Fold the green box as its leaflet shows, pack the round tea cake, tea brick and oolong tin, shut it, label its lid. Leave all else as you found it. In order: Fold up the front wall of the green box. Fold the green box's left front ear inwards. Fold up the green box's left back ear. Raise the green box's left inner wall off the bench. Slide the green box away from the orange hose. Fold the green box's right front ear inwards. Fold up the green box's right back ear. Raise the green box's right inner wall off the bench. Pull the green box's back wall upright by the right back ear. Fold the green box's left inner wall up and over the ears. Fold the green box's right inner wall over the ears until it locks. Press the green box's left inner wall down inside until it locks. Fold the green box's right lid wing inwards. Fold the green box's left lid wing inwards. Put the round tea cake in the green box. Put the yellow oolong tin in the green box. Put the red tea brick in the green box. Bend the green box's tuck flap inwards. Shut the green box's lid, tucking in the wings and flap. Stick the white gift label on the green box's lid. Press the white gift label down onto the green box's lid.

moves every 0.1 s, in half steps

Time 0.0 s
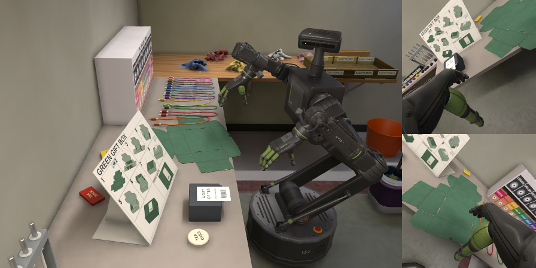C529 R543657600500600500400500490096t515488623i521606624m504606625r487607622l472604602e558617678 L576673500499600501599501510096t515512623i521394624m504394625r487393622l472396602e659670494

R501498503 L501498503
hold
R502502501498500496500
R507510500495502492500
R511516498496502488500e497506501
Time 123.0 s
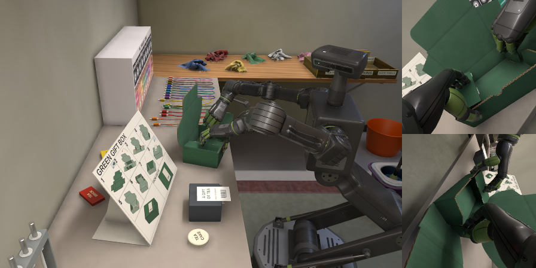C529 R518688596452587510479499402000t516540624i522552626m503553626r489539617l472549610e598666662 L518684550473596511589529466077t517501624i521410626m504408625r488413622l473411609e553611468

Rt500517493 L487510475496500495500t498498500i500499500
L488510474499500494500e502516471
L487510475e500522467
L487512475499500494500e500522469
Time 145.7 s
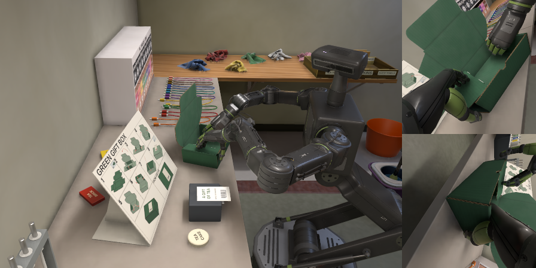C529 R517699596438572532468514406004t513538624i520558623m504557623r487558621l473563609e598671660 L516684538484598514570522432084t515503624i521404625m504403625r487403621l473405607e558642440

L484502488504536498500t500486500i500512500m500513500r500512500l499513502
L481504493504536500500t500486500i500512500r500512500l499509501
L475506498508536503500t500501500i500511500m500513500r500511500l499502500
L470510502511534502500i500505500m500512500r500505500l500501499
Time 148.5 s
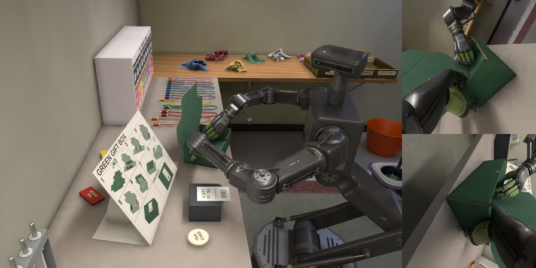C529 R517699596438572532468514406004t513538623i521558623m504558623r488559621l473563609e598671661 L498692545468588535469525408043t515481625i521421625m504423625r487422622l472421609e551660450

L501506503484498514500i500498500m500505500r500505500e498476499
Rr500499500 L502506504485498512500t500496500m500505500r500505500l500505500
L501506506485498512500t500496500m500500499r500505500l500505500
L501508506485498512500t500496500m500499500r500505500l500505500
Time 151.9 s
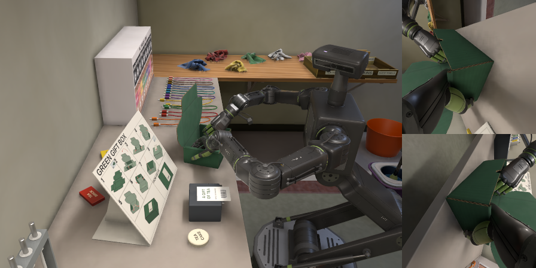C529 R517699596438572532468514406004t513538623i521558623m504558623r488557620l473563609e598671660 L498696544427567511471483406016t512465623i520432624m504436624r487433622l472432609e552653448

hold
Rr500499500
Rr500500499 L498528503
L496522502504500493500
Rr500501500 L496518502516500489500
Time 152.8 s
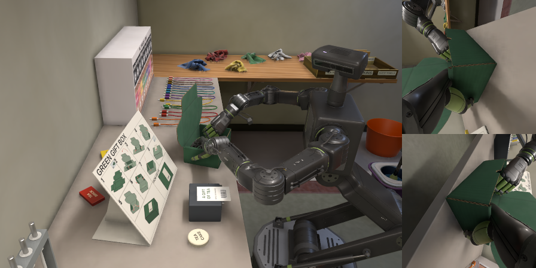C529 R517699596438572532468514406004t513538623i521558623m504558623r488557620l473563609e598671661 L498695543432569523471503404016t512465622i521432625m505435624r487433622l472432609e555656443

L497498505517502496500
hold
hold
L498508503503504499500
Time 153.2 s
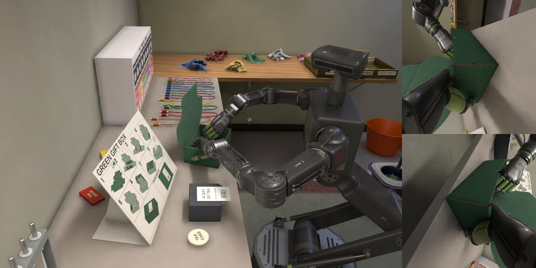C529 R517699596438572532468514406004t513538623i521558623m504558623r488557620l473563609e598671661 L498695543433569527471510405016t512465622i522433624m505435624r487433622l472432609e556657442

L496516502
L497524501i499510497
L497530498m500506498
L496532500493504503500m500505498
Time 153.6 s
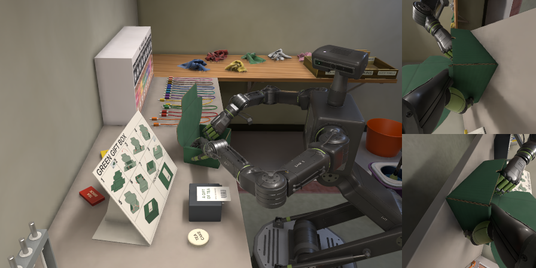C529 R517699596438572532468514406004t513539623i521558623m504558623r488557620l473563609e598671660 L498695543433569527472510405015t512464622i521433624m505435624r487433622l472432609e556657442

L496532502487504506500
L498532503484506506500
L497534505483506508500
L498534506481504507500e489494514
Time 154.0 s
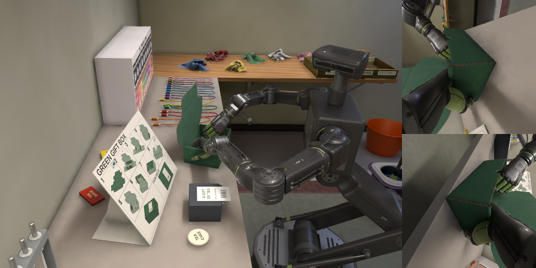C529 R517699596438572532468514406004t513538623i521558623m504558623r488557620l473563609e598671660 L498696543431570520471498404013t512463622i521433624m505436624r487433622l472432609e554655445

L497534508481502507500m500504499
L499534509479502508500
L499534509480502506500
L498534506486500503500
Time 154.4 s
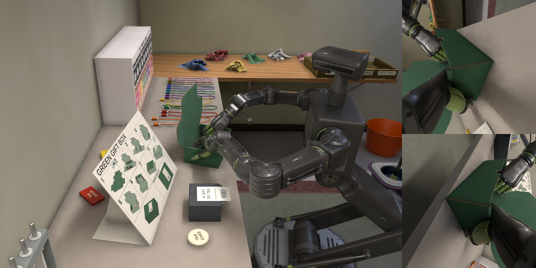C529 R517699596438572532468514406004t513538623i521558623m504558623r488557620l473563609e598672660 L498696543428568511470484406012t512464622i520435623m504438623r487433622l472432609e552652448

hold
hold
L498534506
L500536507494500498500
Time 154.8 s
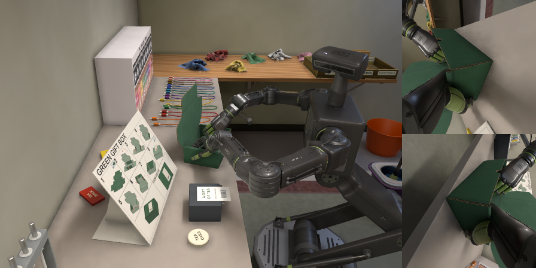C529 R517699596438572532468514406004t513538623i521558623m504558623r488557620l473563609e598672660 L498696543427567510471483406012t512464622i520435623m504438623r487433622l472432609e551652448

L501536506492502497500
L503538507492502497500
L503538507492500497500
L503540507
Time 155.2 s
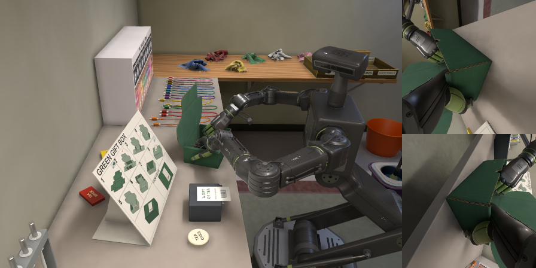C529 R517699596438572532468514406004t513538623i521558623m504558623r488557620l473563609e598672661 L498697543426566509471480406013t511465622i520435623m504438623r487433622l472432609e551652449

hold
hold
Lt507477491i501505499
L503540507t506482494i501503500m500499501
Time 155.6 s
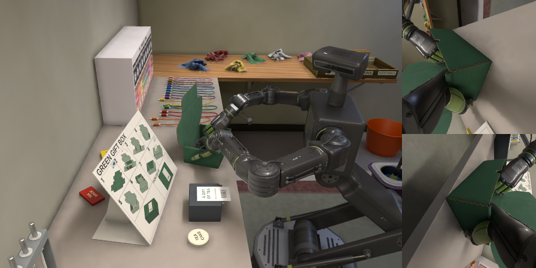C529 R517699596438572532468514406004t513538623i521558623m504558623r488557620l473563609e598672661 L499697543426567509471480406013t511465622i520435623m504438623r487433622l472432609e551652449

Lt506485496i501501501m500498501
Lt506488497i501500501m500497501
L503538507494500498500t506489497i501499500
L501536506494500501500t506490498
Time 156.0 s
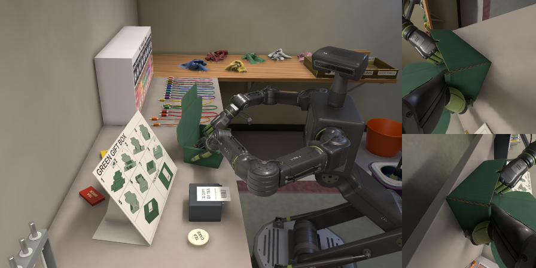C529 R517699596438572532468514406004t513538623i521558623m504558623r488557620l473563609e598672661 L499698544428569509470480407017t511467623i521433624m504436624r487433622l472432609e551652449

Lt505491498i500499500m500499500
hold
Lt504492498m500499500
hold
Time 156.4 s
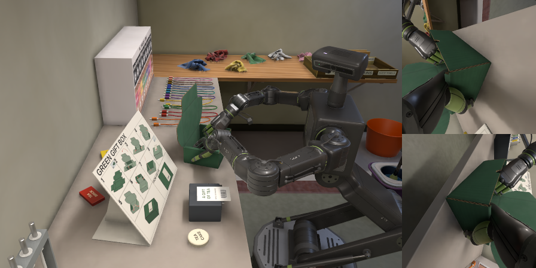C529 R517699596438572532468514406004t513538623i521558623m504558623r488557620l473563609e598672661 L499698544429570509469480407019t511467623i520432624m504435624r487433622l472432609e551652449

L500532507498498506500t505489497i500501500
L500526504510498504500t506479492i500507498m500503499
L499518502520498498500t507472488i500511497m500505498
L498512499525498497500t506471488
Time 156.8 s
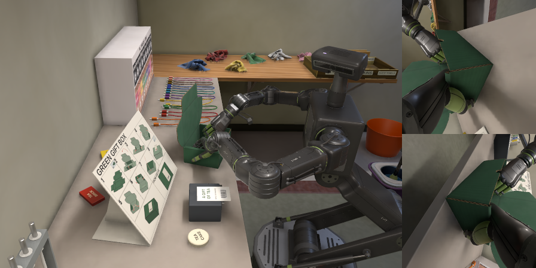C529 R517699596438572532468514406004t513539623i521558623m504558623r488557620l473563609e598672661 L499698544431571514470489405016t512468623i521435624m504438623r487433622l472432609e552653448

L497506498528500497500
L498502496531504496500t506470487
L498498496533506497500i500506498m500501500
L498500496523506501500
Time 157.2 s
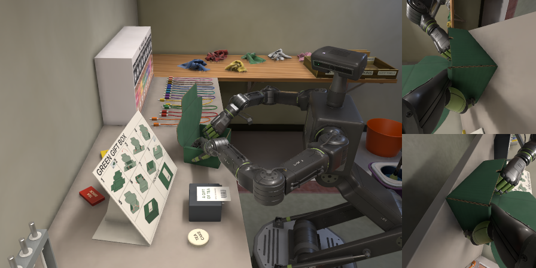C529 R517699596438572532468514406004t513539623i521558623m504558623r488557620l473563609e598672661 L499696544434571524473508404014t515467624i521437623m504438623r487433622l472432609e555656443

hold
Lt502469487i499508498m500506499r500503500l500503500
hold
Lr500503500l500503500
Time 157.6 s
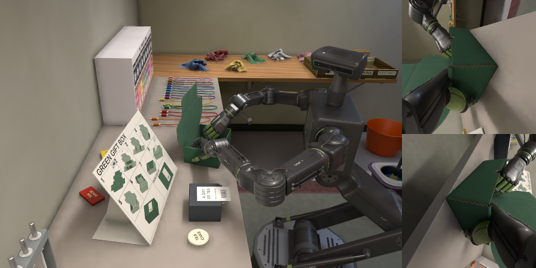C529 R517699596438572532468514406004t513539623i521558623m504558623r488557620l473563609e598672660 L499696544434571524473508404012t515466624i520438623m504439624r487436622l472434609e555656443

L500512500
L500520500t501470486
L500528500i500507498
L497534501505510503500t504469486i500508498
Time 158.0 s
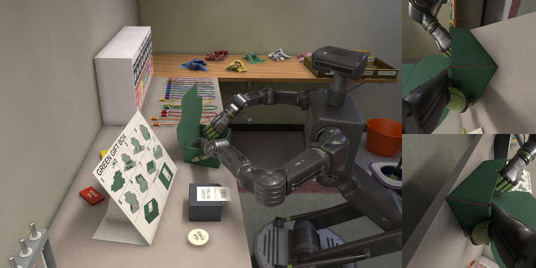C529 R517699596438572532468514406004t513539623i521558623m504558623r488557620l473563609e598672660 L499696544434571524474508404012t514466624i521439623m504439624r487437622l472435609e555657443

L497536501498510506500
L499536502493510507500
L500536504489510510500
L498536506488510511500m500503499
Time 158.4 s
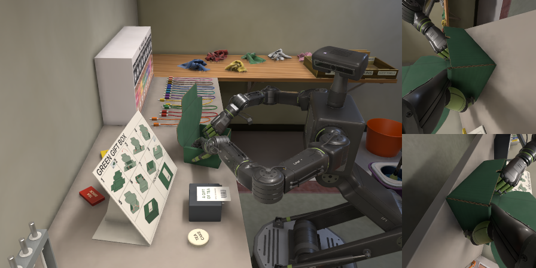C529 R517699596438572532468514406004t513539623i521558623m504558623r488557620l473563609e598672660 L499697543432571518473498404009t515464624i521440623m504440623r487437622l472435609e554655445

L500536507486510510500
R498524499 L500538507485506509500e490502515
L499538509484504511500e490502515
L501536510484504511500e490502515
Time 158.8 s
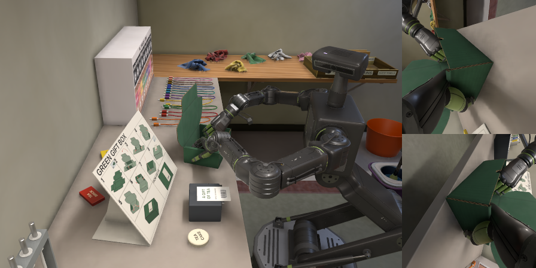C529 R517699596438572532468514406004t513538623i521558623m504558623r488557620l473563609e598672661 L499697543429570511471485406008t514464624i520440623m504442623r487437622l472435609e552653448

Le495508508
L499534509495502504500
hold
hold
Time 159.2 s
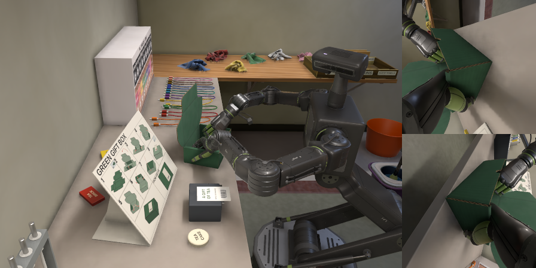C529 R517699596438572532468514406004t513538623i521558623m504558623r488557620l473563609e598672661 L499697543428569509471482406007t514464624i520440623m504442622r487437622l472435609e551652449

L500528507510502499500
L500520504519502496500
L498514503522502495500i500505498
L497508501527502496500
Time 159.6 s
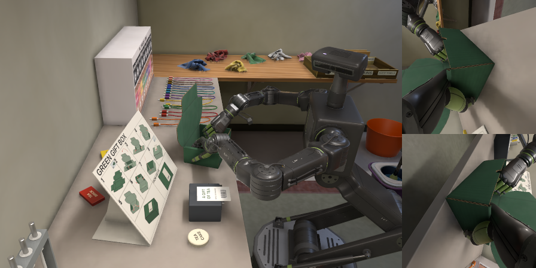C529 R517699596438572532468514406004t513538623i521558623m504558623r488557620l473563609e598672661 L499697544431571517472495404009t514465624i520440623m504441623r487437622l472435609e553653446

L498502499529504495500
L497498498528506497500t504470486
L497500501522508500500
L499502502t503471486m500504498
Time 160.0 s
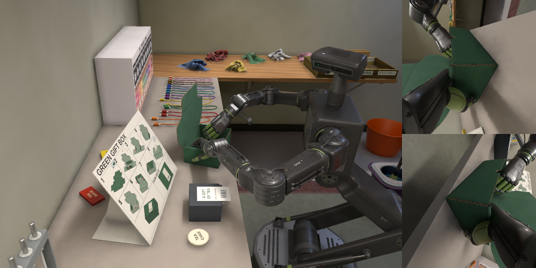C529 R517699596438572532468514406004t513539623i521558623m504558623r488557620l473563609e598672661 L498696543434571525473508404010t516465624i520440623m504440624r487437622l472435609e555656443

hold
hold
L499512502t502471487
L500520500
L498528499
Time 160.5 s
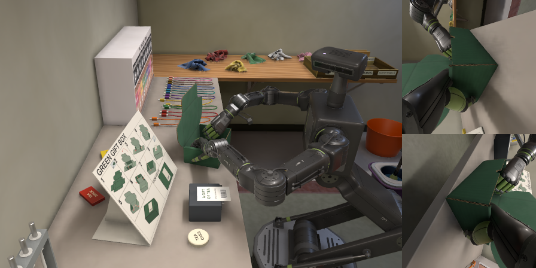C529 R517699596438572532468514406004t513539623i521558623m504558623r488557620l473563609e598672660 L498696543434571525473509404009t516464624i521440623m504440623r487437622l472435609e555656443

L498534499t503471486m500503499
L498536499498510506500
L499536502492510509500
L500536504488510511500
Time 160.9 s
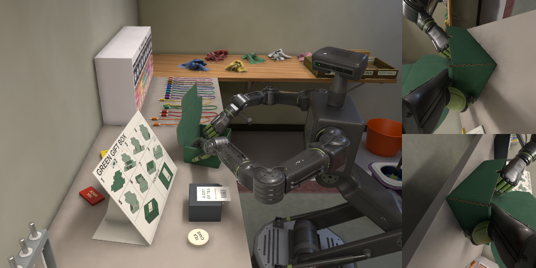C529 R517699596438572532468514406004t513538623i521558623m504558623r488557620l473563609e598672660 L498696543433571520473501404007t515463623i520440623m504440623r487437622l472435609e554655444

L500536504488510511500
L500536507488508511500
L500538507485506512500
L500538507484506511500
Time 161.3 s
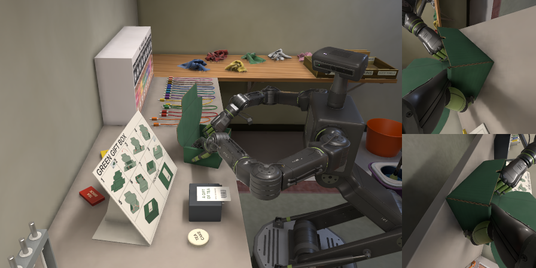C529 R517699596438572532468514406004t513538623i521558623m504558623r488557620l473563609e598672661 L498697543431571514471490405005t515462623i520441622m504442623r487437622l472435609e552653447

L501536510484504511500
L501536510491502511500
L500534507
L500532507500504504500
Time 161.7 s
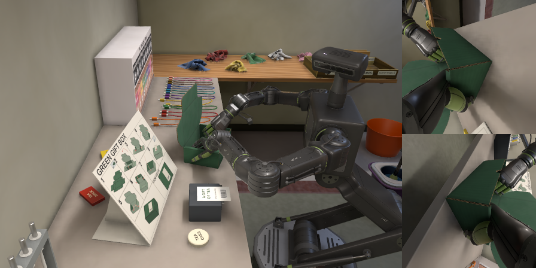C529 R517699596438572532468514406004t513538623i521558623m504558623r488557620l473563609e598672661 L498697543429570509471482406005t514462623i520441622m504442623r487437622l472435609e551652449

hold
hold
L500534507
L501536510
hold
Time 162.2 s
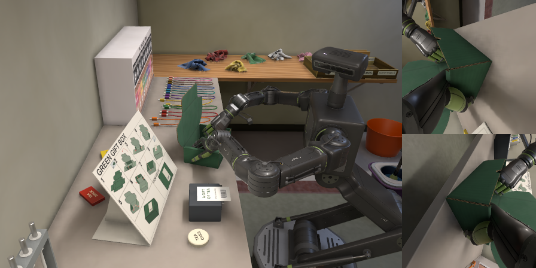C529 R517699596438572532468514406004t513538623i521558623m504558623r488557620l473563609e598672661 L498697543429570509471482406005t514462623i520442622m504442623r487437622l472435609e551652449

hold
Lt504476490i500502500
L501538510t503482494i500499501m500498501
Lt502487495i501496501m500497501
Lt502489496i501495501m500496501
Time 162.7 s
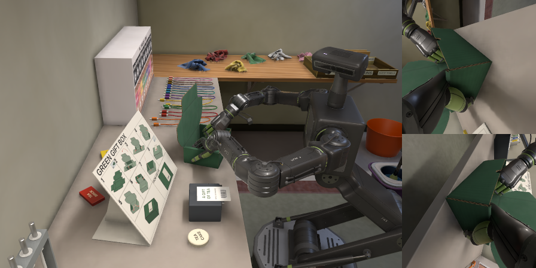C529 R517699596438572532468514406004t513538623i521558623m504558623r488557620l473563609e598672661 L499698543429570509470482406008t513464623i520440623m504441623r487437622l472435609e551652449

Lt503491497i501495501m500497501
L498536506t503492498i500496501m500497501
Lt503492499i500497501
Lt503492499
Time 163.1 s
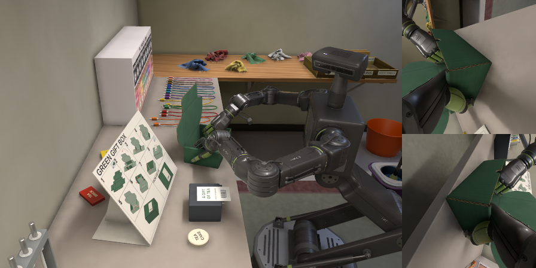C529 R517699596438572532468514406004t513538623i521558623m504558623r488557620l473563609e598672661 L499698544430570510469483406016t513467624i521435624m504437624r487437622l472435609e551653449

Lt503493498
Li500497500m500499500
Lt502493498
L495534504499498509500i500497501
